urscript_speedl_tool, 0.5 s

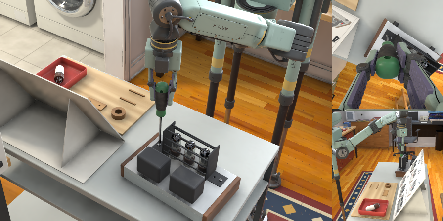R 25 806 1004, 1 100 0, 100 -1 -9, 31. Base. Camera 1037, 3 65 76, 100 -4 0

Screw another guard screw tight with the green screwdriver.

speedl(in_tool([-0.001, -0.004, 0.000, 0.00, 0.01, -2.20]), a=5)
rq_move(214)
set_base([0.000, 0.000, 0.000])
